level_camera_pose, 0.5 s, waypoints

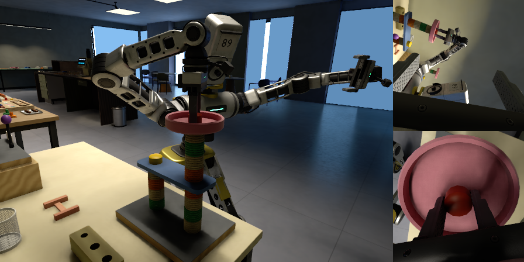R -1 146 641, 0 100 0, -18 0 -98, 37. L 586 34 930, -81 -2 -59, 10 -99 -10, 110. Base. Camera 533, 1 28 96, 100 -2 0
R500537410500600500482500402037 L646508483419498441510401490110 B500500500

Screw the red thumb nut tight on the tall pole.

R500537410499600500404499472029 L646509483
